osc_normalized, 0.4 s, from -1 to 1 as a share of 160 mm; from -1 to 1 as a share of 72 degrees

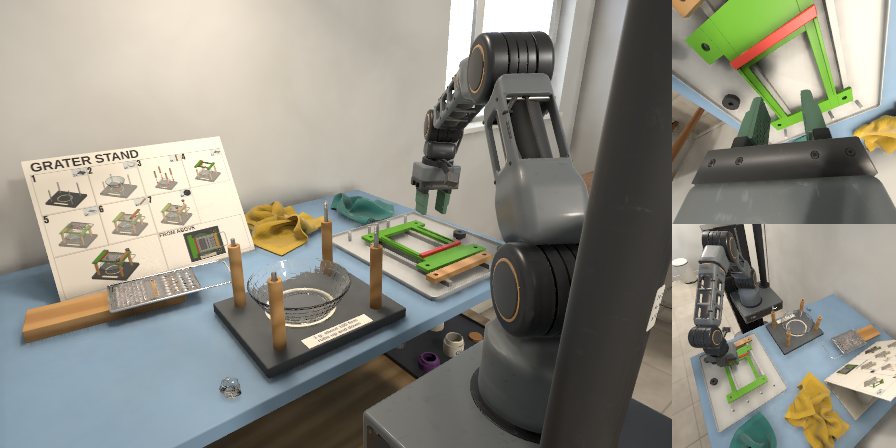R 492 -271 963, 3 8 -100, 34 94 8, 40. Base. Camera -163 477 1305, 76 -54 -36, -59 -81 -2

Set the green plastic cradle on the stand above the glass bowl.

[0.127, -0.250, -0.267, -0.051, 0.016, 0.208, 0.14, 0.000, 0.000, 0.000]
